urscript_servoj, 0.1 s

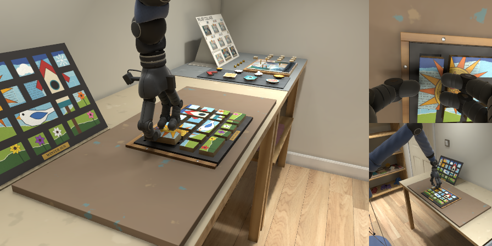R joints -30 134 -7 110 -45 23 -113, 582 -653 856, -11 -6 -99, -49 -87 10, 29, tips 0 -27 159, 15 25 160, -15 25 160. Torso joints 591. Base. Camera 594 104 1190, -8 -92 -38, -100 8 3
servoj([-0.5266, 2.3325, -0.1155, 1.9137, -0.7844, 0.3992, -1.9739])
rq_move(206)
set_thumb([0.000, -0.027, 0.159])
set_index([0.015, 0.025, 0.160])
set_middle([-0.015, 0.025, 0.160])
set_torso([0.591])
set_base([0.000, 0.000, 0.0000])

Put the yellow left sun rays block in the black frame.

servoj([-0.5414, 2.3317, -0.1093, 1.9080, -0.7798, 0.3961, -1.9717])
rq_move(231)
set_thumb([0.000, -0.022, 0.156])
set_index([0.015, 0.021, 0.159])
set_middle([-0.015, 0.021, 0.159])
set_base([0.000, 0.000, -0.0002])
